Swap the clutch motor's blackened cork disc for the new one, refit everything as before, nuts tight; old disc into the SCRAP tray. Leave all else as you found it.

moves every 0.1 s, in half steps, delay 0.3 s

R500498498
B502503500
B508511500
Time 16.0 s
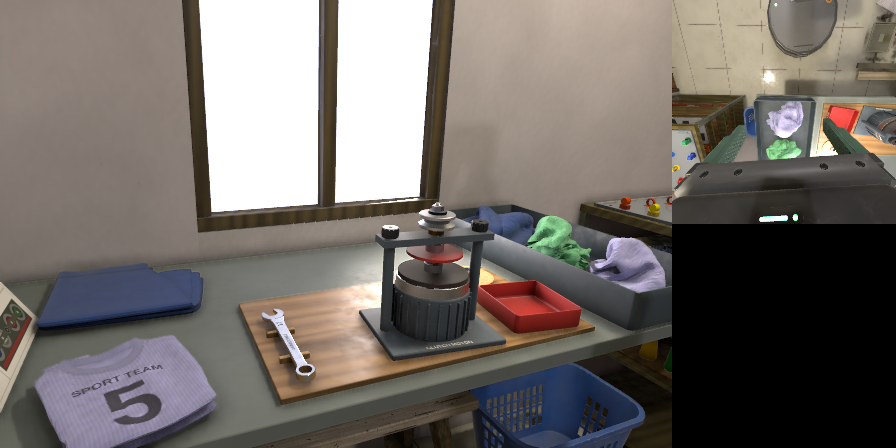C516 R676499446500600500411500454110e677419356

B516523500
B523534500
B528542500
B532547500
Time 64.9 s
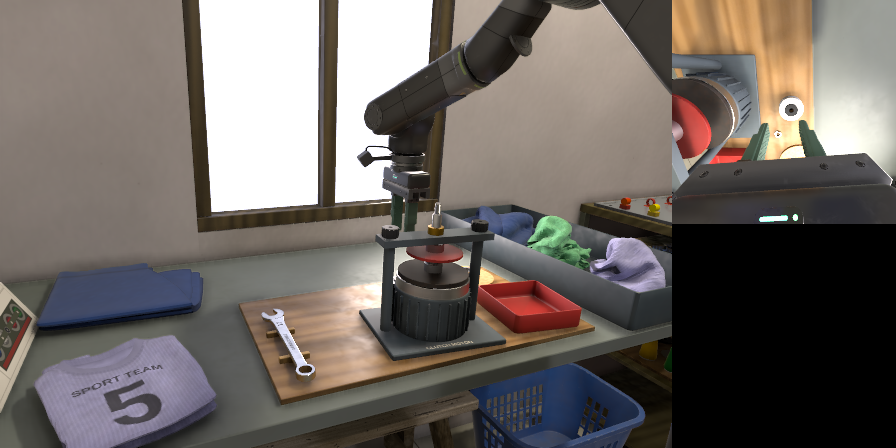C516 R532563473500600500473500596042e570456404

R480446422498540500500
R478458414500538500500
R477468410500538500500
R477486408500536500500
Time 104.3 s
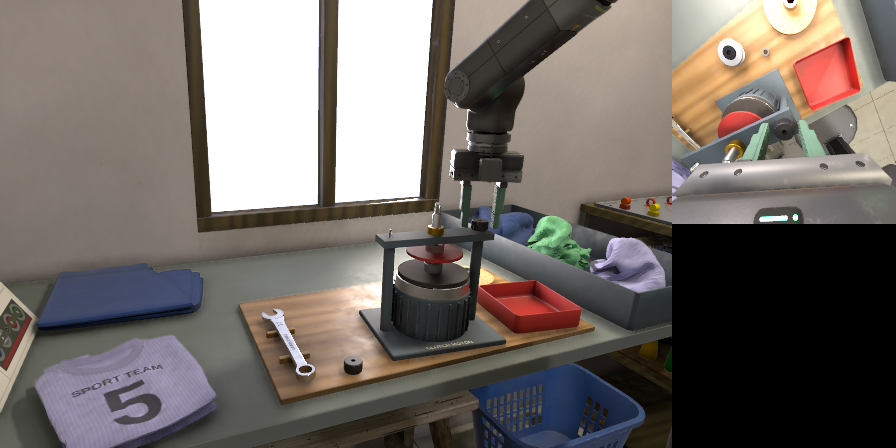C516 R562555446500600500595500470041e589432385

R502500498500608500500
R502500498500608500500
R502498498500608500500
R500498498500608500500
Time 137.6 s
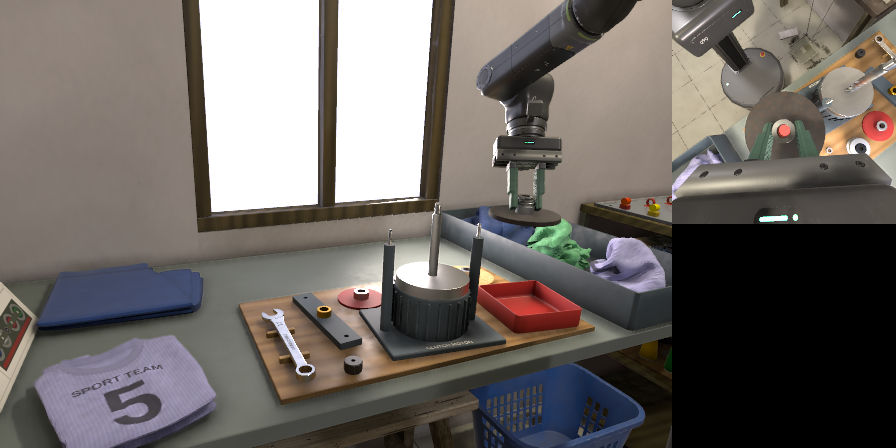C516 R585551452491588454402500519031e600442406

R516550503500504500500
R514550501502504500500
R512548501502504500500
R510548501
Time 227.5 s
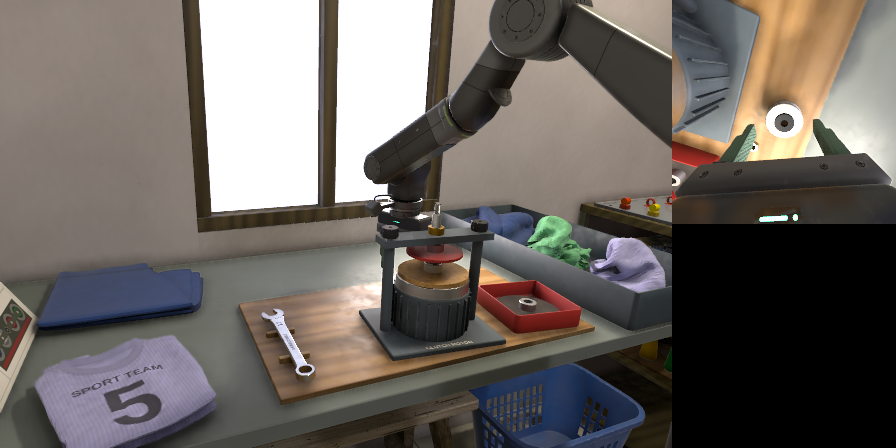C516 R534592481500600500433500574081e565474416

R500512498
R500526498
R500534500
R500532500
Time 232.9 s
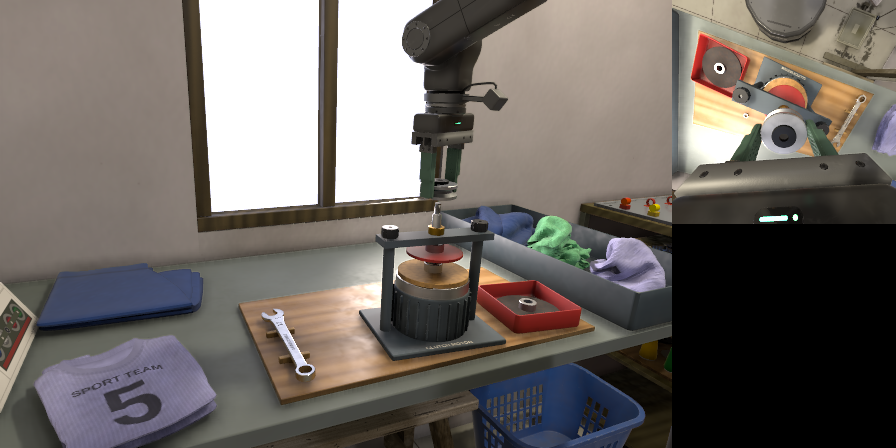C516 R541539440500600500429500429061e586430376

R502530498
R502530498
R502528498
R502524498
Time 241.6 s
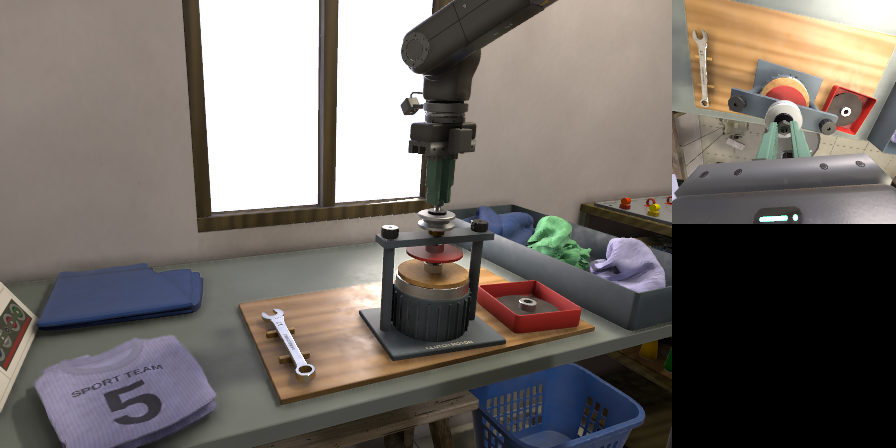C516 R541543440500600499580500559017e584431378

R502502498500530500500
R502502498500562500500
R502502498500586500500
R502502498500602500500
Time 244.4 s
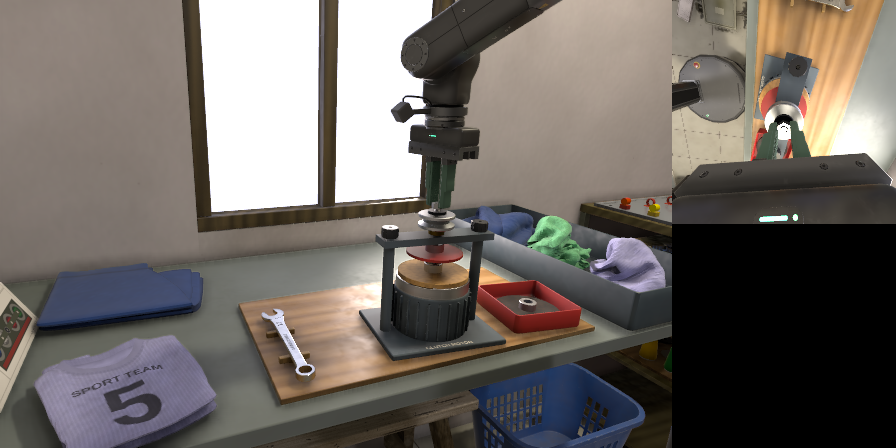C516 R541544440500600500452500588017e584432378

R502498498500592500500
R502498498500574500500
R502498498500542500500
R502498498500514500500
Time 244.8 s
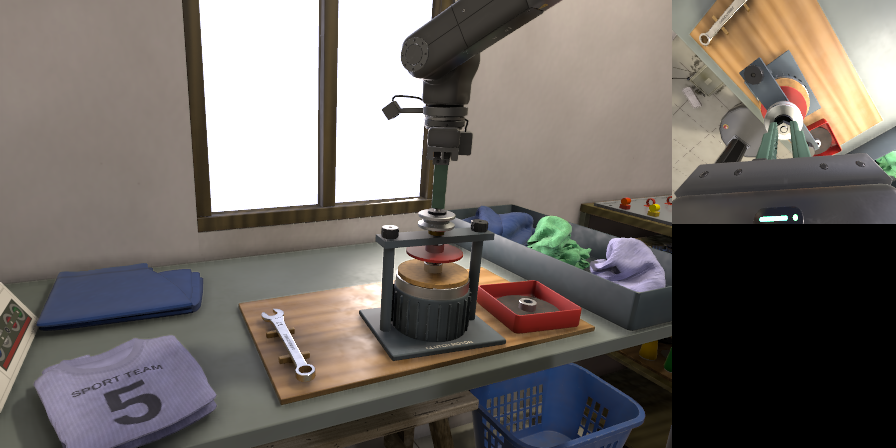C516 R541544440500600500537500593017e584432378

hold
hold
R502498498500498500514
R502498498500494500500
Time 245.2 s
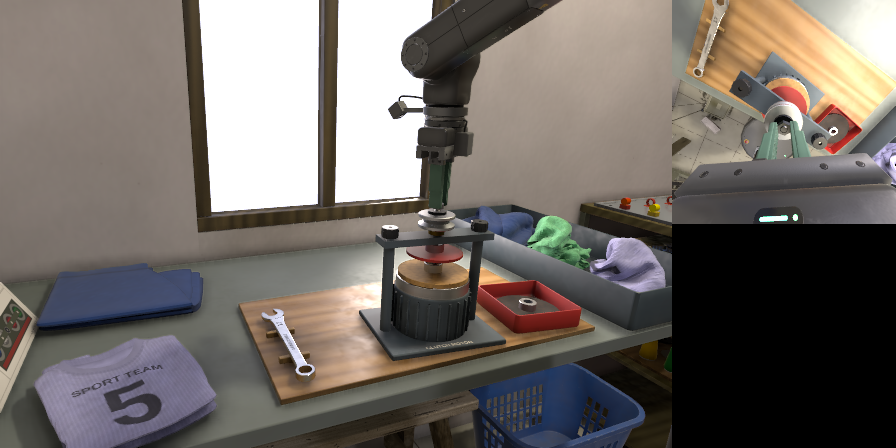C516 R541544440500600500554500584017e584432378

R502498498500482500500
R502498498500466500500
R502498498500438500500
R500498498500412500500
R500500498500400500500
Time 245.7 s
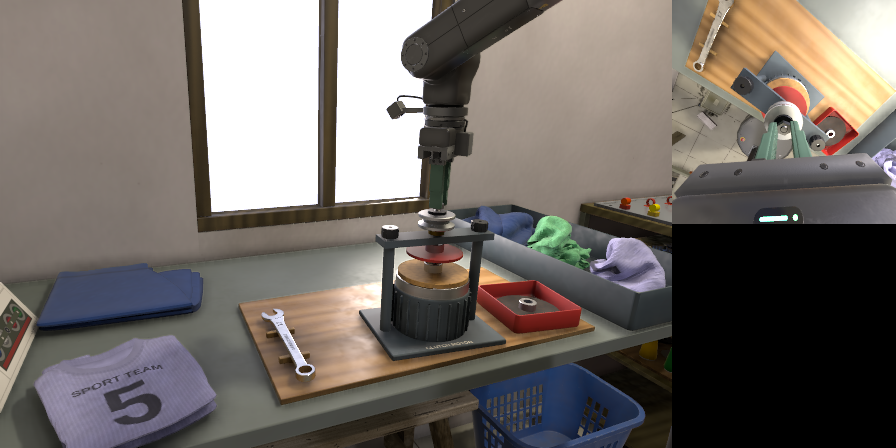C516 R541544440500600500541500591031e584432378

R502500498500398500500
R502498498500398500500
R502498500500398500500
R502498500500396500500
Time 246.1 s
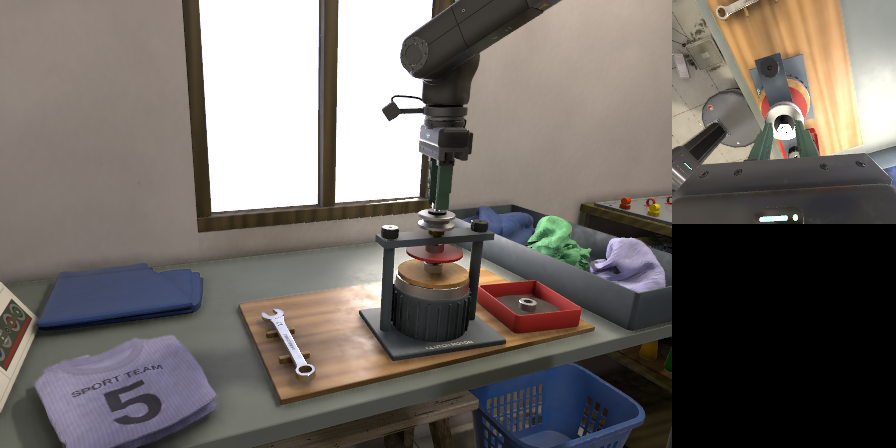C516 R541544440501600500471500596031e584432378

R502498498500396500500
R502498498500398500500
R502498498500398500500
R502500500498398500500
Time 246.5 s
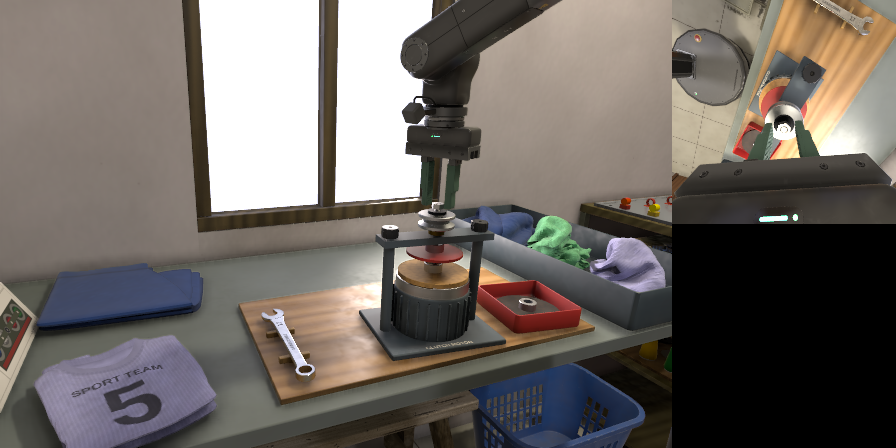C516 R541544440501600500412500548031e584432378

R502500498498398500500
R502498498500396500500
R502498498500396500500
R502498498500398500500
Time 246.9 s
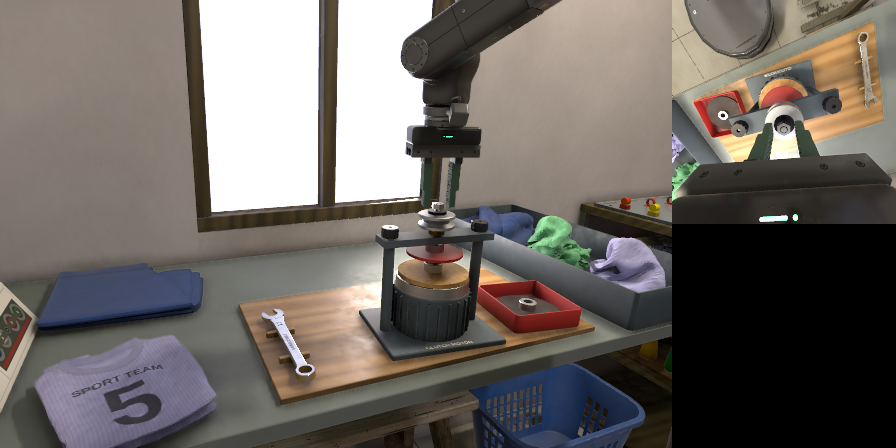C516 R541545440500600500404500472031e584432378

R502498498500398502500
R502498498500398502500
R502498498500398500500
R502500500500398500500
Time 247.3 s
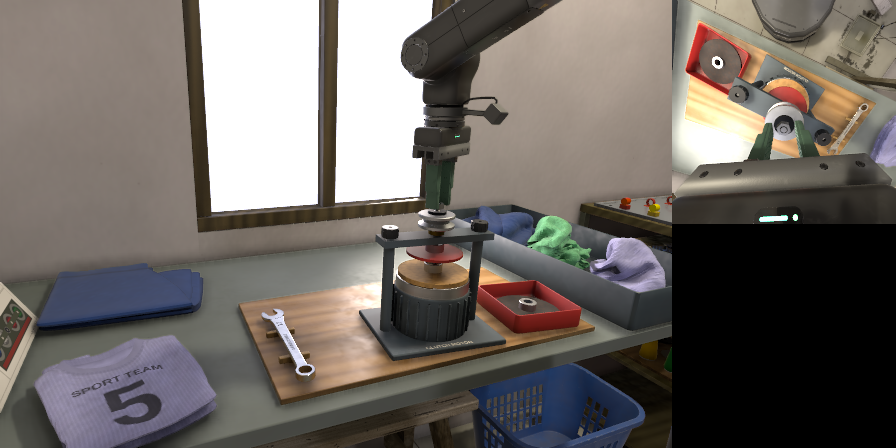C516 R541544440500600500451500413031e584431378

R502500498500396500500
R502498498502396500500
R500498498502398500500
R502498498500398500500
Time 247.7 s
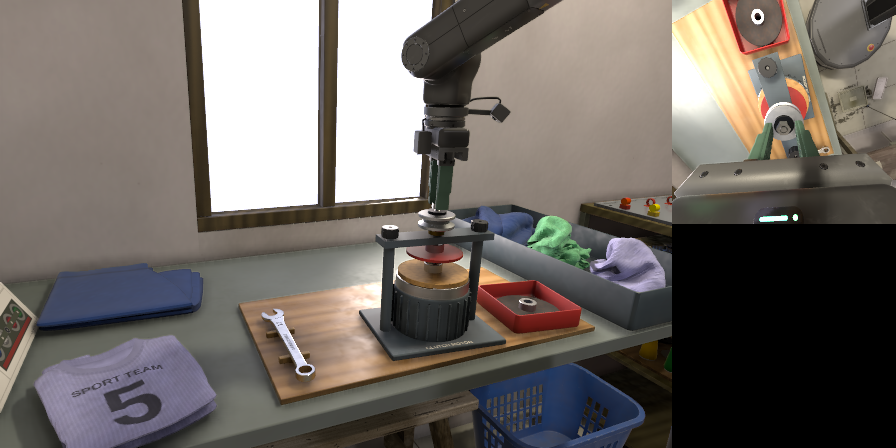C516 R541544440500600500517500402031e584432378

R502498498500398500500
R502498498500398500500
R502498498500404500469
R502498500500438500500
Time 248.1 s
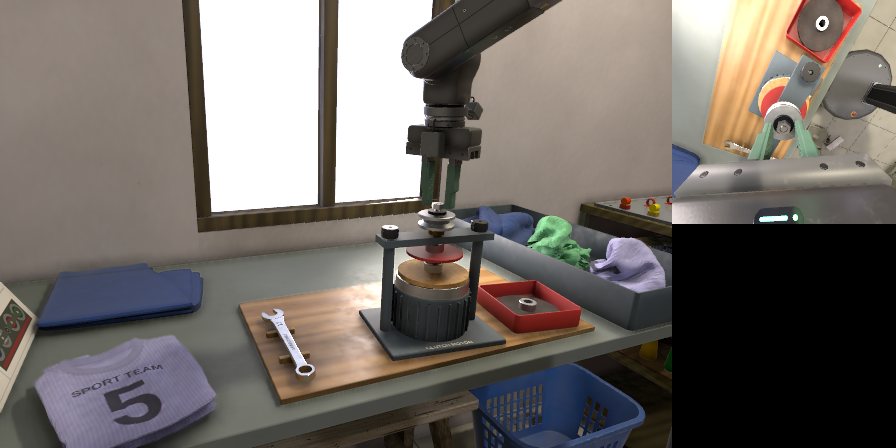C516 R541544440500600500587500451031e584431378

hold
hold
R502500498500510500500
R502500498500534500500
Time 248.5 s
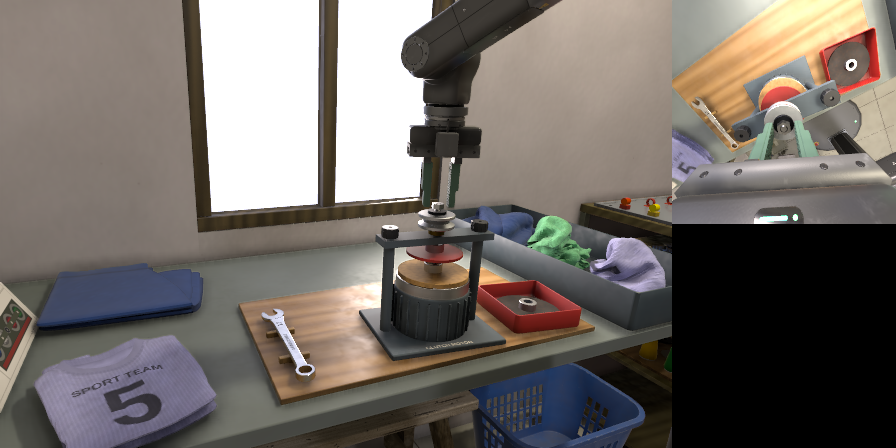C516 R541544440500600500600500495018e584432378

R502500498500558500500
R502500498500580500500
R502500498500596500500
R502500498500602500500
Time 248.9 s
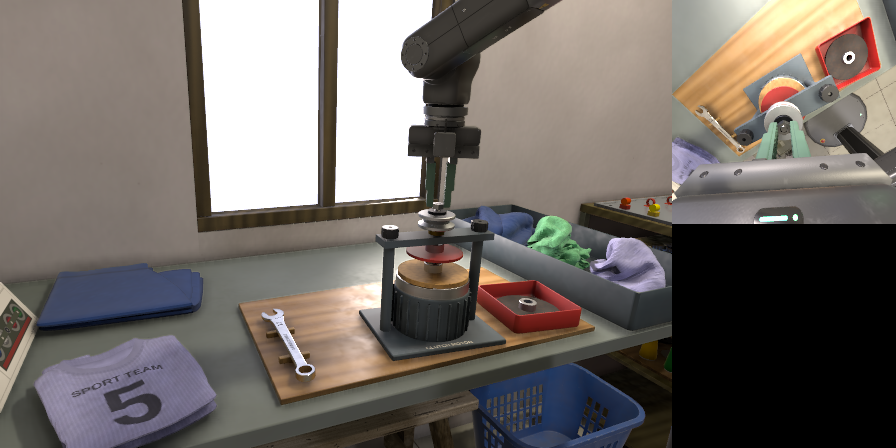C516 R541544440500600500598500478017e584432378

R502500498500602500500
R502500498500602500500
R502500498500602500500
R502500498500604500500
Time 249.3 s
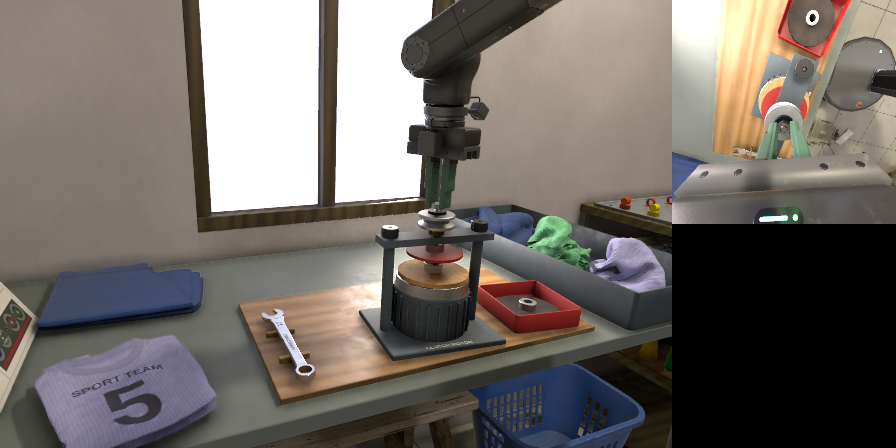C516 R541544440500600500551500414017e584432378

R502500498500604500500
R502500498500602500500
R502500498500602500500
R502500498500604500500
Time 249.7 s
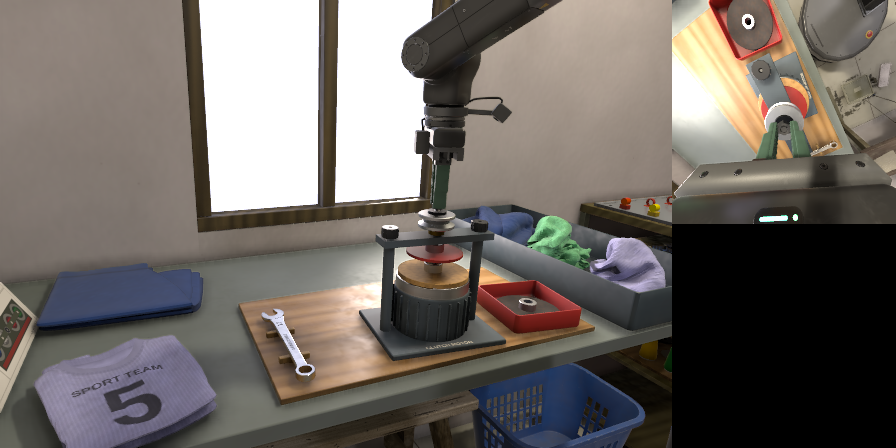C516 R541544440500600500475500403017e584432378

R502500496500604500500
R502500496500602500500
R502500496500602500500
R502500496500604500500
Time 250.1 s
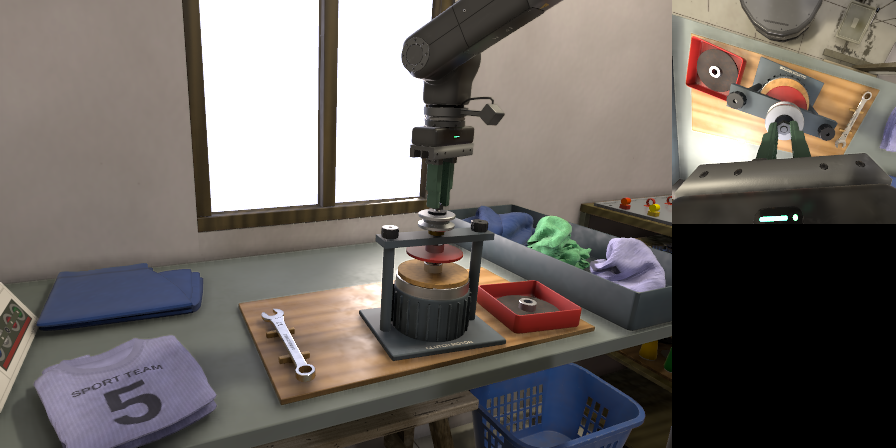C516 R541544440500600500414500449017e584432378

R502500496500604500500
R502500496500602500500
R502500496500602500500
R502500496500604500500
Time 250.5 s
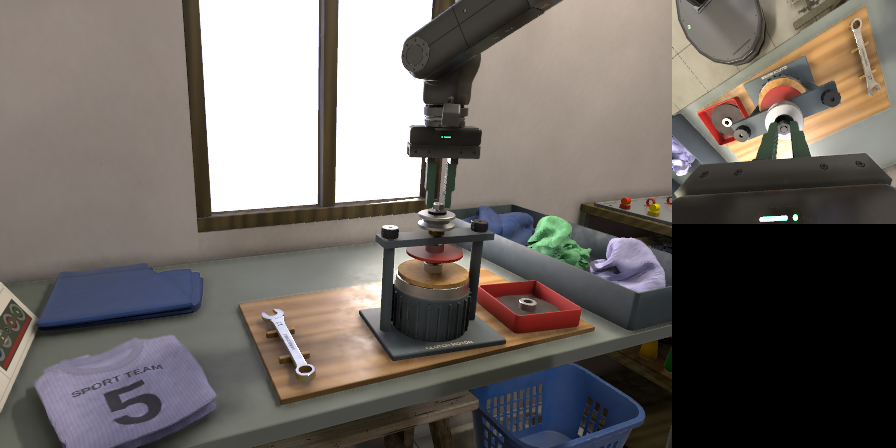C516 R541544440500600500403500525017e584431378

R502500496500604500500
R502500496500602500500
R502500498500602500500
R502500498500604500500
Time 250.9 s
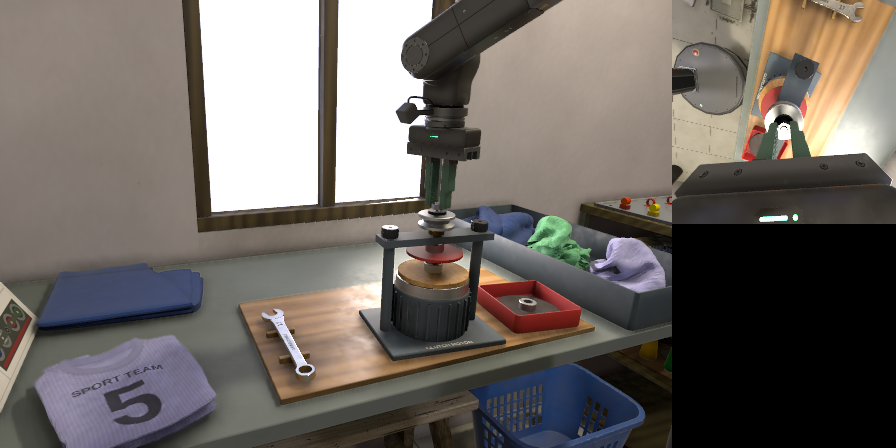C516 R541545440500600500449500586017e584432378

R502500498500602500500
R500500498500588500500
R500500498500568500500
R500500498500540500500
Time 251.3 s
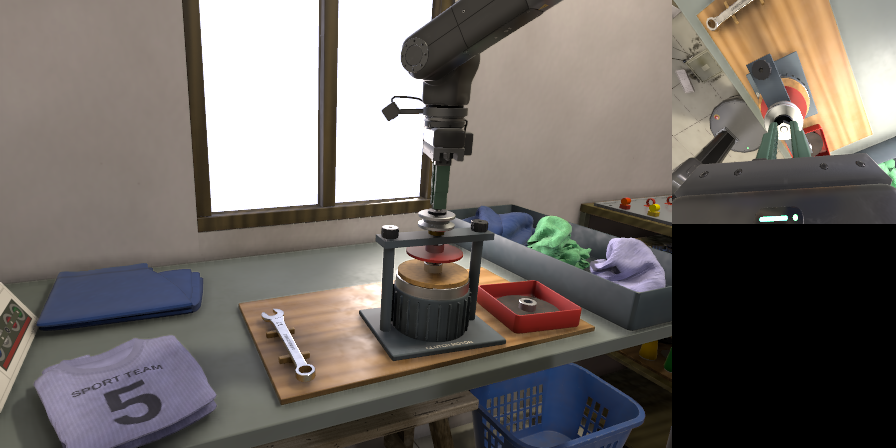C516 R541545440500600500524500597017e584432378

hold
hold
hold
R502500498500498500514
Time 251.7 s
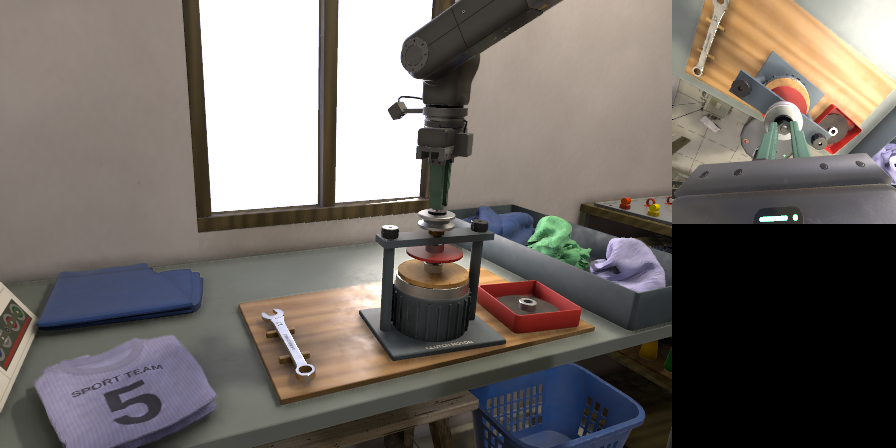C516 R541545440500600500554500584017e584432378

R502500498500494500500
R502500498500482500500
R502500498500466500500
R502500498500436500500
R500498498500410502500
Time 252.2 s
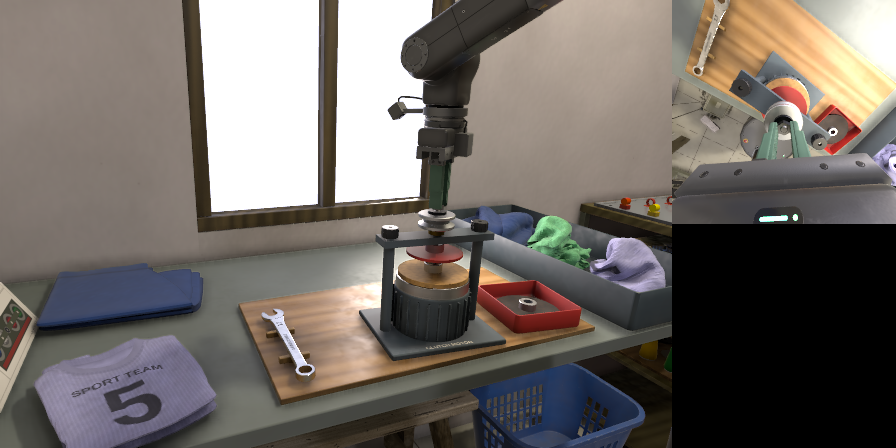C516 R541545440500600500549500587021e584432378

R502498498500400502500
R502498498500398500500
R502498498500398500500
R502498500500398500500
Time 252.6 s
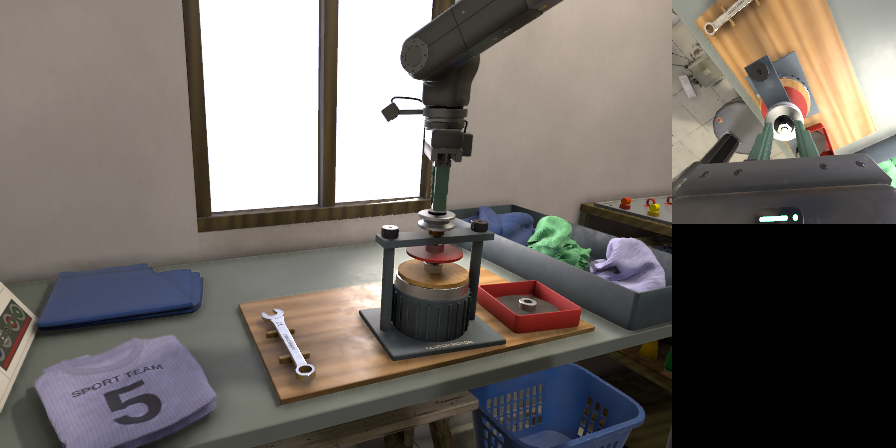C516 R541545440500600500491500600031e584432378

R502498500500396500500
R502498498500396500500
R502498498500398500500
R502498498500398500500
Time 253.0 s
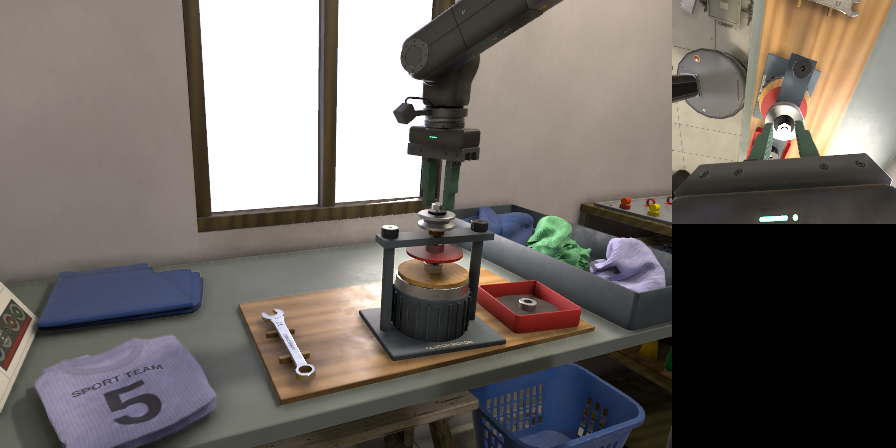C516 R541545440501600500423501564031e584432378

R502500498500398500500
R502500498500398502500
R502498500500396500500
R502498500500396500500
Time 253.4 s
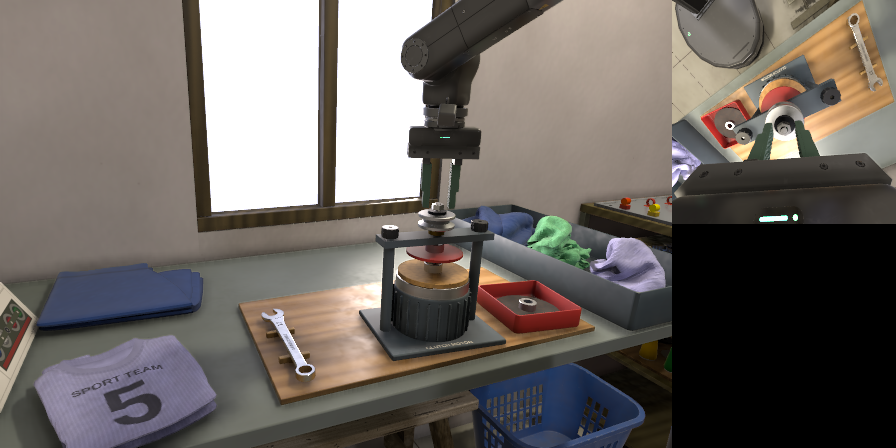C516 R541545440501600500400501492031e584432378

R500498498500398500500
R502498498500398500500
R502498498500398500500
R502500498500398500500
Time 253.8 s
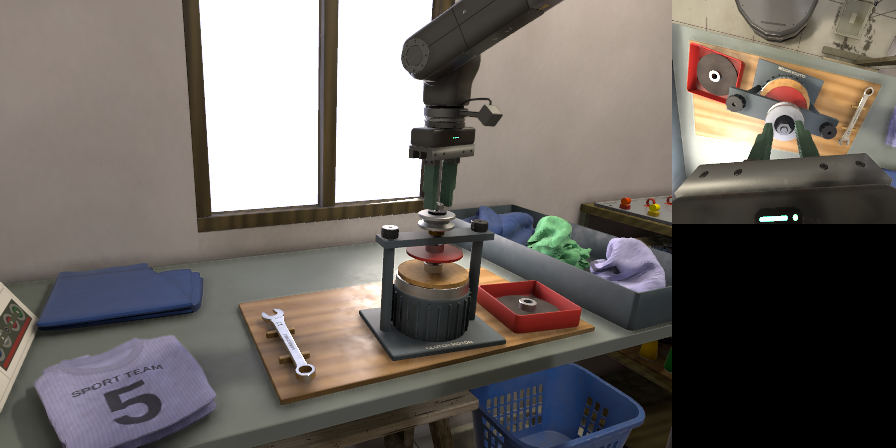C516 R541545440500600500435500424031e584432378

R502500498500396500500
R502498498500396500500
R502498498500398500500
R502498498500398500500
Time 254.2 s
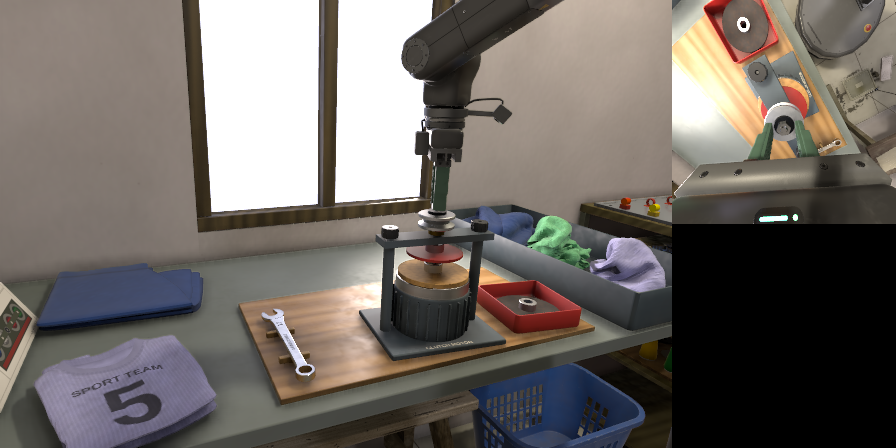C516 R541545440500600500508500400031e584432378

R502498498500398500500
R500498500500398500500
R500498500500396502500
R502500498500404502469
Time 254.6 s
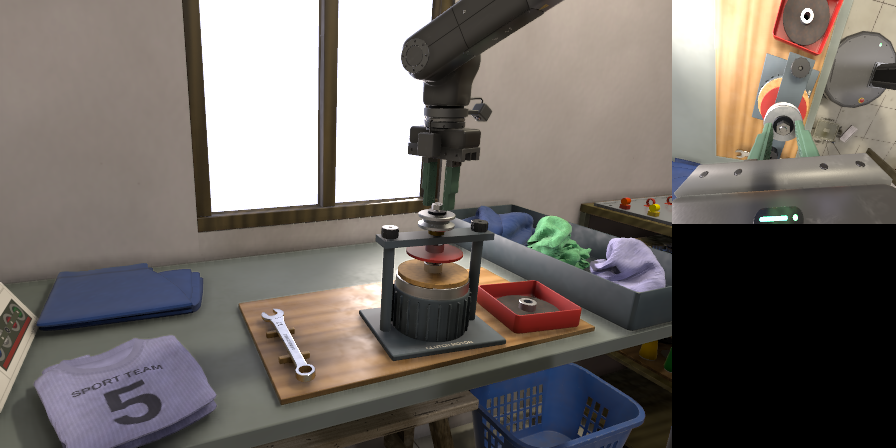C516 R541545440500600500576500435031e584432378

R504498498500440500500
R502498498500478500500
R500498498500498500500
R502500498502510500500
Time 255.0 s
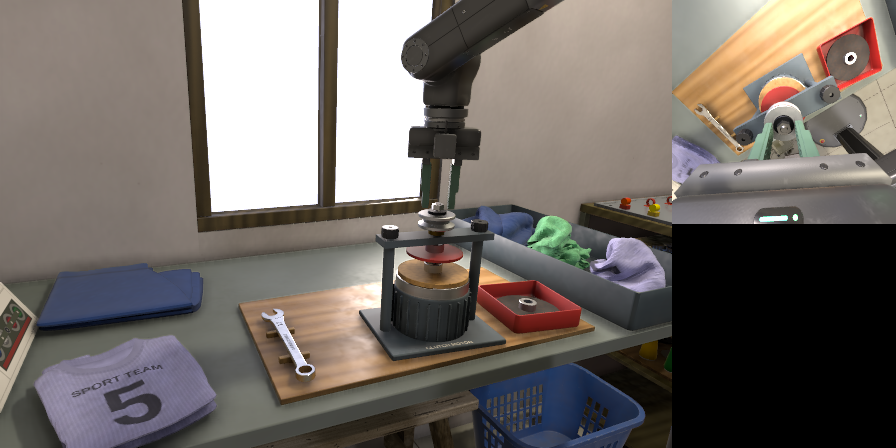C516 R541545440500600499600500494031e584432378

R502500498502532500500
R502500498500558500500
R502500498500580500500
R502500498500596500500
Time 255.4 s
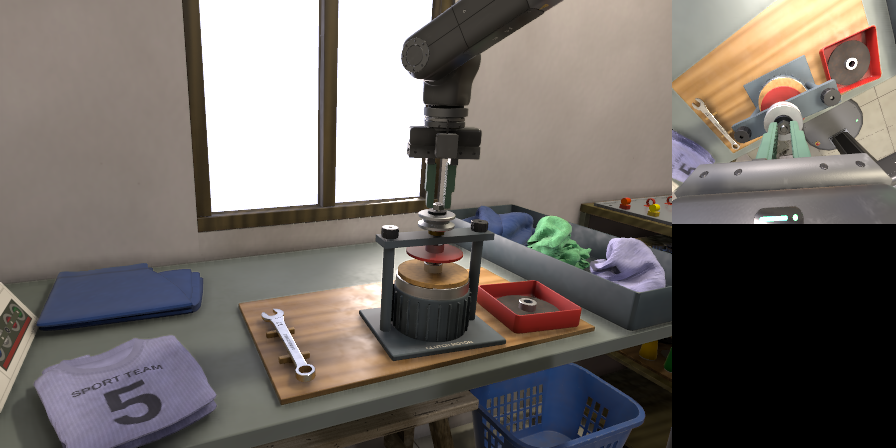C516 R541545440500600500599500484017e584432378

R502500498500602500500
R502500498500602500500
R502500498500602500500
R502500498500604500500
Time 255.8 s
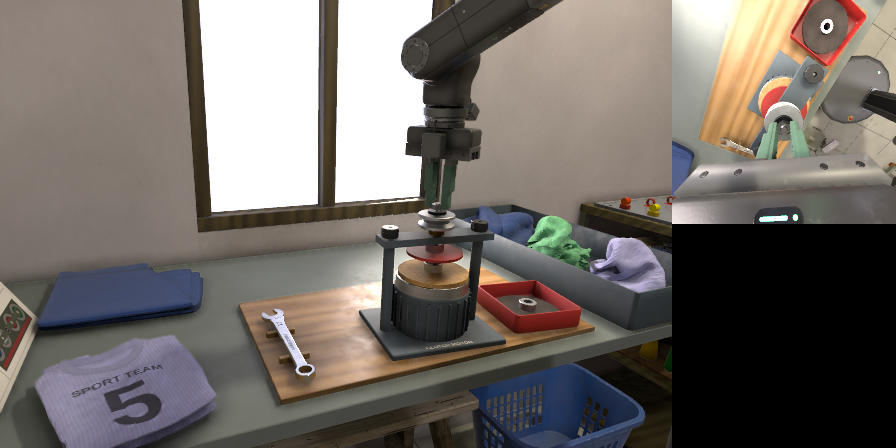C516 R541545440500600500567500425017e584432378

R502500498500604500500
R502500498500602500500
R502500498500602500500
R502500498500604500500
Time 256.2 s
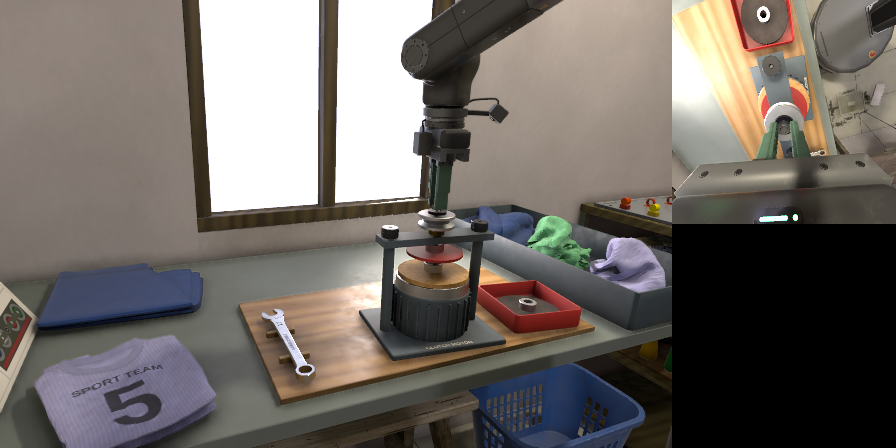C516 R541545440500600500495500400017e584432378

R502500496500604500500
R502500496500604500500
R502500496500602500500
R502500496500602500500
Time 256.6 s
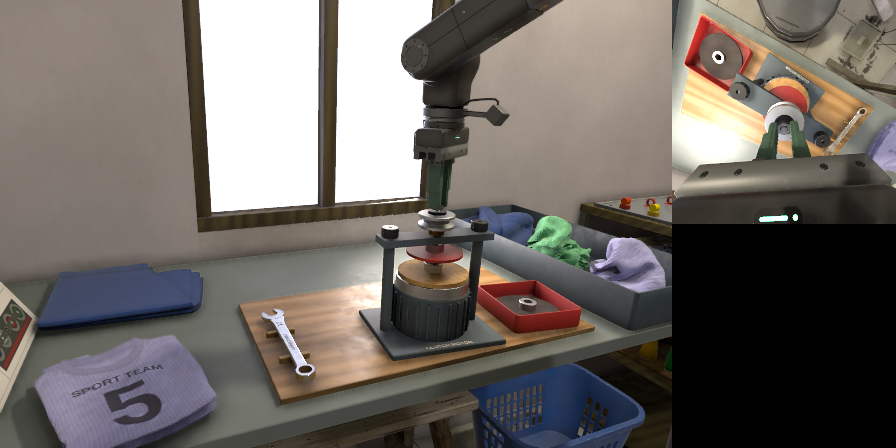C516 R541545440500600500426500433017e584432378

R502500496500604500500
R502500496500604500500
R502500496500602500500
R502500496500602500500
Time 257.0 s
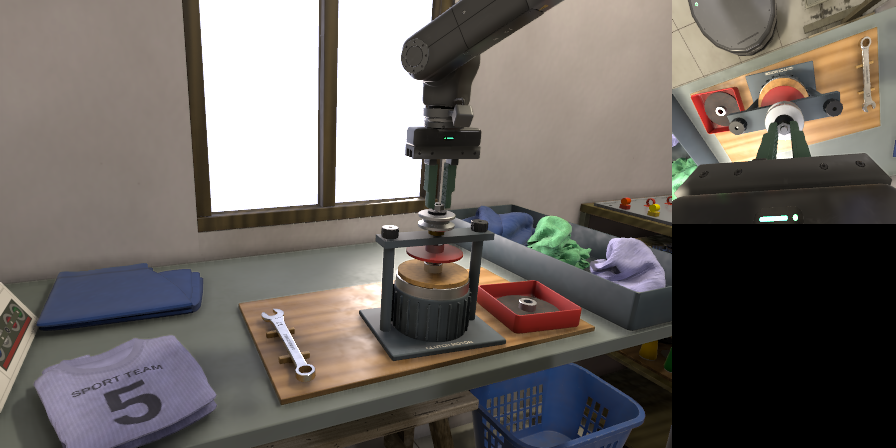C516 R541545440500600500400500505017e584432378

R502500496500604500500
R500500496500604500500
R500500496500602500500
R500500496500602502500
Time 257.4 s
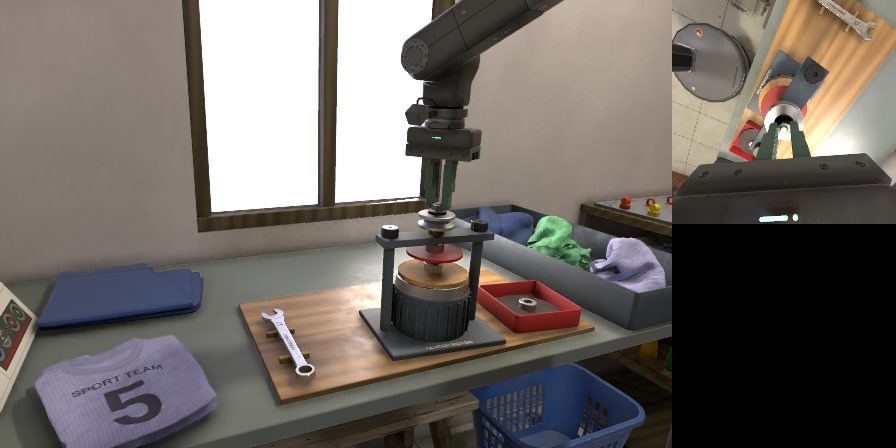C516 R541545440501600500433500574017e584432378

R500500496500604500500
R500500498500600500500
R500500498500588500500
R500500498500570500500
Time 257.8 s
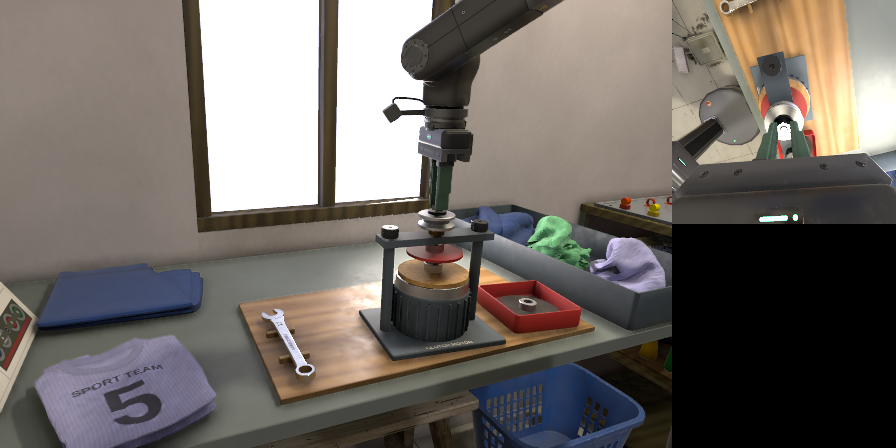C516 R541545440500600500505500600017e584432378

R500500498502540500500
hold
hold
hold
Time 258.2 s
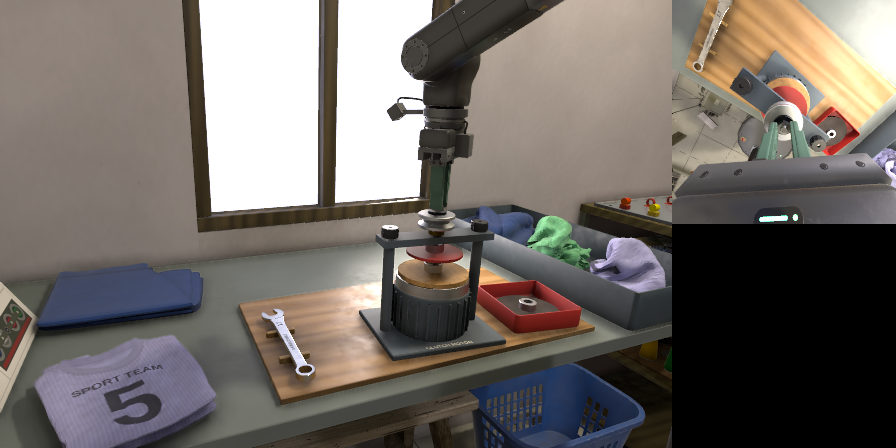C516 R541545440500600499553500585017e584432378

R500500498500498500514
R500500498500494500500
R500500498500482500500
R500500498500464500500
R502498498502436500500
R502496498502410500500
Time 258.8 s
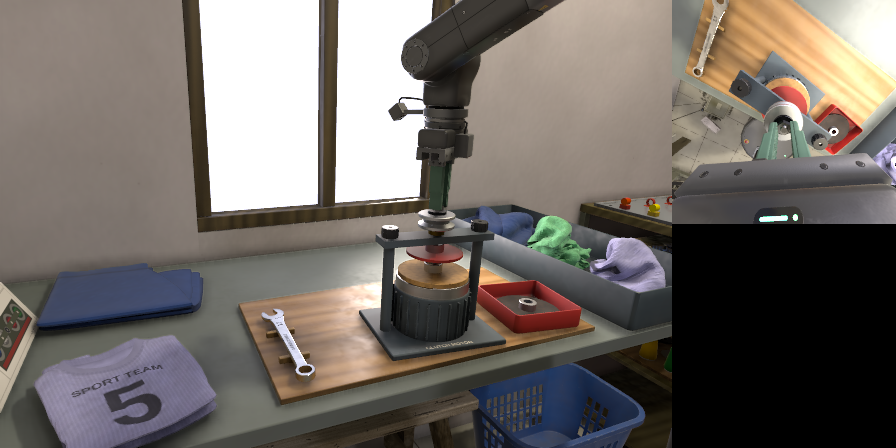C516 R541545440500600499551500586023e584432378

R502496498500400500500
R502498500498398500500
R502500500500398500500
R502500498500398500500
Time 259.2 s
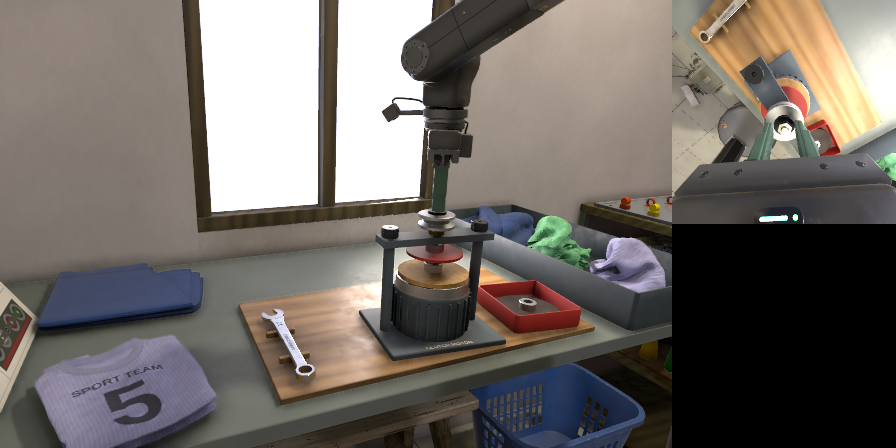C516 R541545440500600500510500600031e584432378

R502498498500396500500
R502498500500396500500
R502498500500398500500
R502498498500398500500
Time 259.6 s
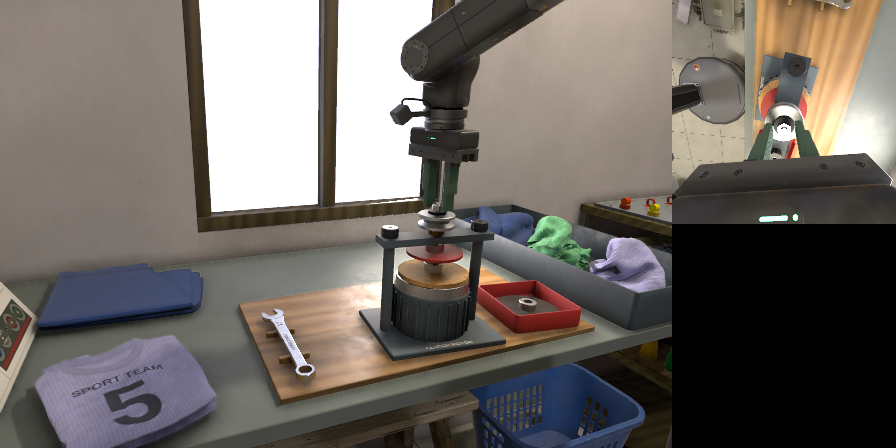C516 R541545440501600500430500571031e584432378

R502498498500398500500
R502498498500398500500
R502500498500398500500
R502500498500396500500
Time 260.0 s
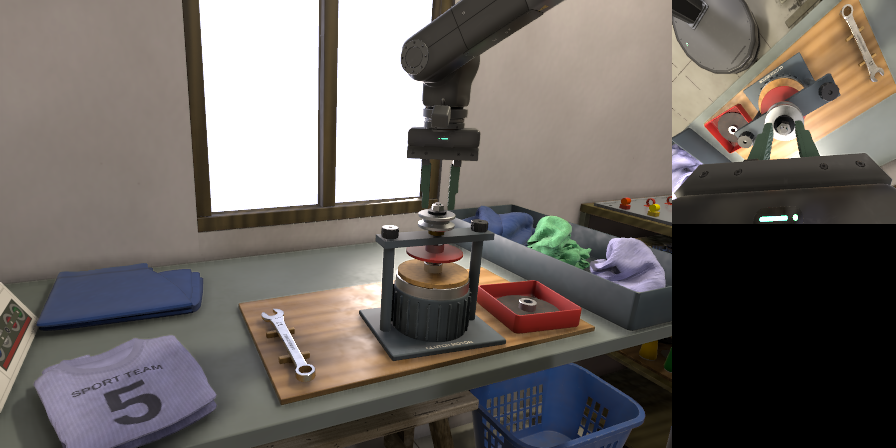C516 R541545440500600500400500501031e584432378

R502498498500396500500
R502498498500398500500
R502498498500398500500
R500498500500398500500
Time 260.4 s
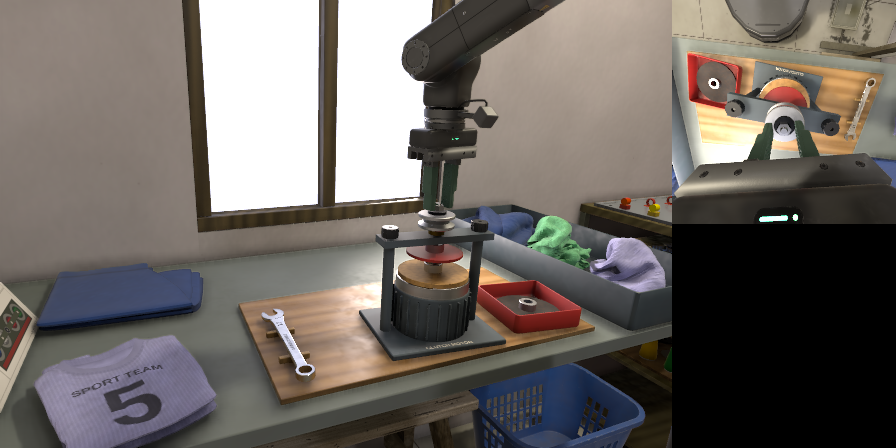C516 R541545440500600500422500438031e584432378

R500498500500398500500
R502498498500396500500
R502498498500396500500
R502498498500398500500
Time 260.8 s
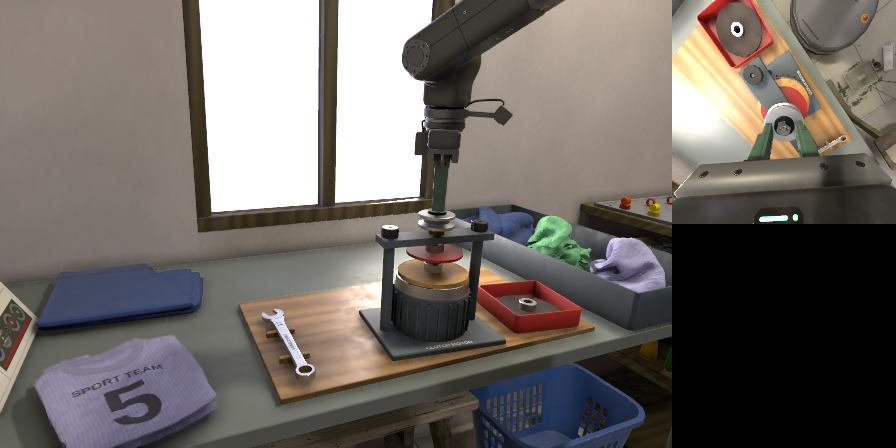C516 R541545440500600500498500400031e584432378

R502500498500398500500
R502500498500398500500
R502498498500398500500
R502498498500404500469
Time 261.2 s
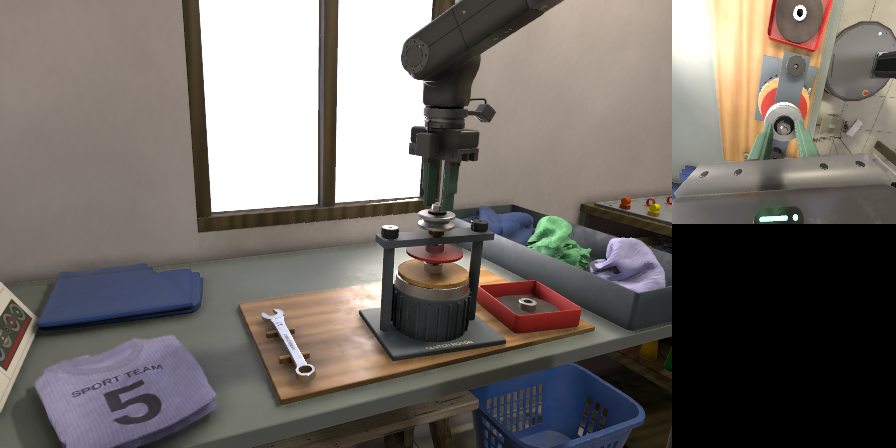C516 R541545440500600500569500428031e584432378

R502498498500438502500
hold
hold
R502498500502510500500
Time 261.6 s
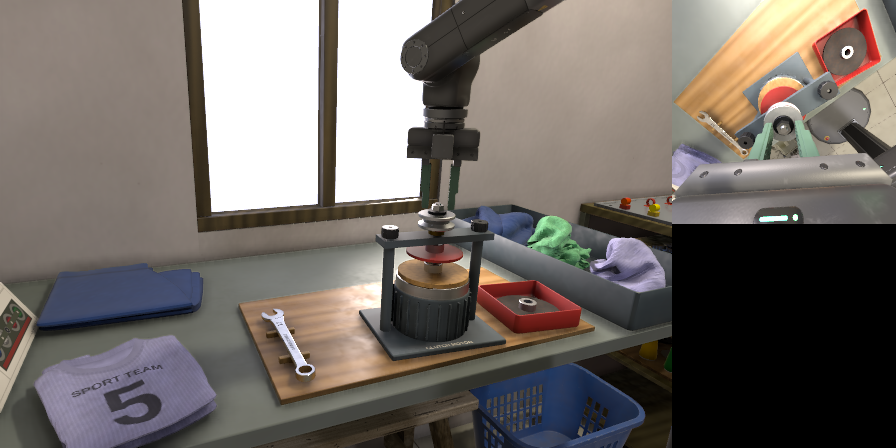C516 R541545440500600499600500491031e584432378

R502498500502534500500
R502498500500558500500
R502498498500580500500
R502498498500596500500
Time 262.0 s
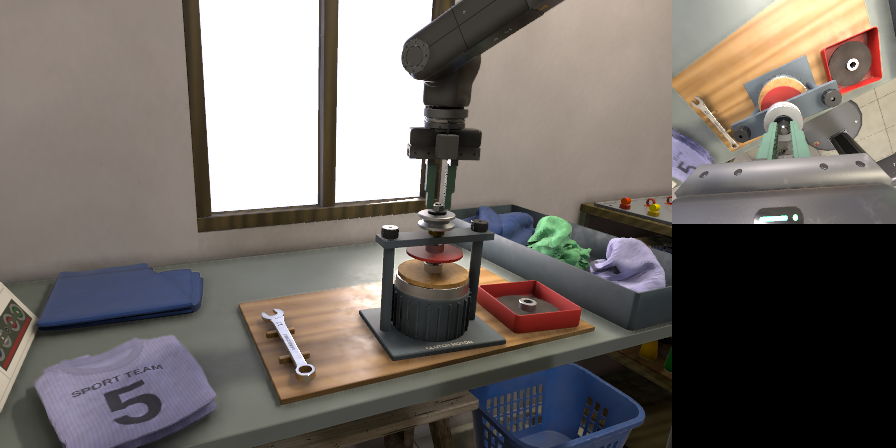C516 R541545440500600500599500489017e584432378

R502498498500602500500
R502498498500602500500
R502498498500602500500
R504498498500604500500
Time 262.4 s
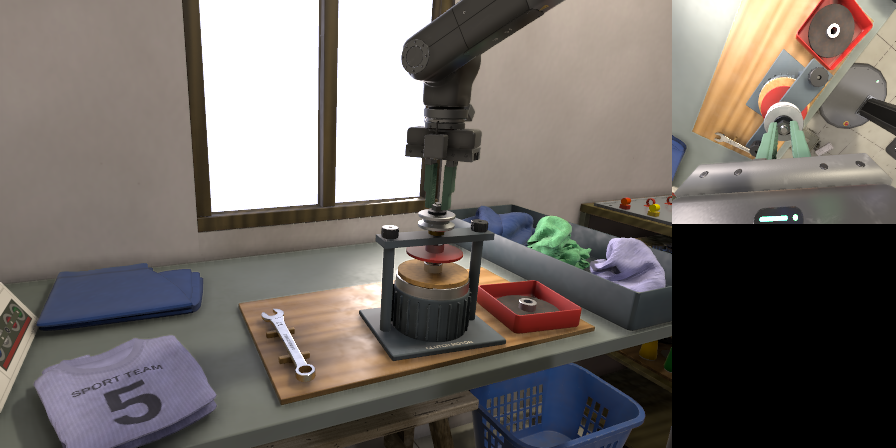C516 R541545440500600500573500432017e584432378

R504498498500604500500
R504498498500602500500
R504498498500602500500
R504498496500604500500
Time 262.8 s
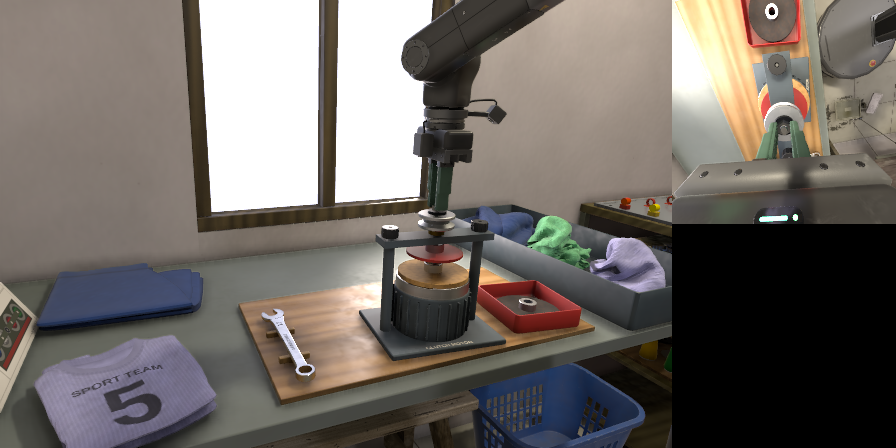C516 R541545440500600500504500400017e584432378

R504498496500604500500
R502498496498602500500
R502498496498602500500
R502498496500604500500
